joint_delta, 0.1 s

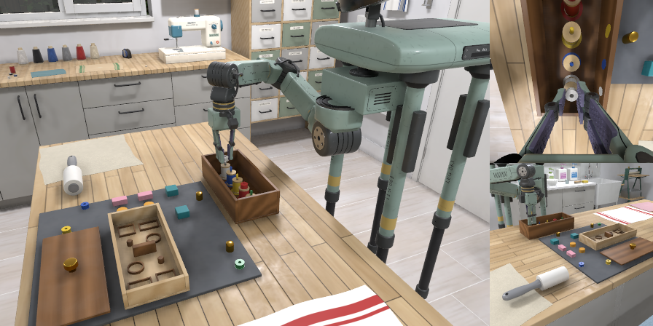R joints 96 104 -66 130 -63 99 -52, 516 -151 84, 0 0 -100, 100 0 0, 19. Torso joints 618. Base. Camera 871 841 585, -35 -82 -45, -92 39 0

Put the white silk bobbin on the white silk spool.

R500496494504494496501494 B500500500
